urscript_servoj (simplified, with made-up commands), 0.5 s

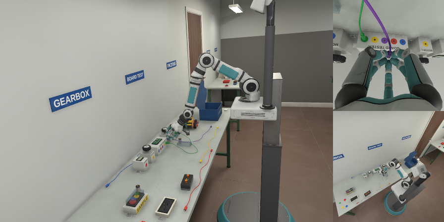R joints -17 50 115 11 -25 -40, 640 156 126, 63 11 -77, 51 68 52, 11, tips 0 -17 146, 17 -1 146, 7 10 143, -7 10 144, -11 -4 143. Torso joints 833. Base. Camera -27 1761 843, 37 -89 -28, -93 -36 -8
servoj([-0.2950, 0.8650, 2.0093, 0.1899, -0.4355, -0.6992])
rq_move(237)
set_thumb([0.000, -0.017, 0.146])
set_index([0.017, -0.001, 0.146])
set_middle([0.007, 0.010, 0.143])
set_ring([-0.007, 0.010, 0.144])
set_little([-0.011, -0.004, 0.143])
set_torso([0.833])
set_base([0.000, 0.000, 0.0000])

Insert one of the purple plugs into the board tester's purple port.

servoj([-0.2975, 0.8749, 1.9792, 0.2743, -0.4204, -0.7470])
rq_move(239)
set_thumb([0.000, -0.014, 0.145])
set_index([0.012, -0.004, 0.143])
set_middle([0.007, 0.010, 0.144])
set_ring([-0.007, 0.010, 0.143])
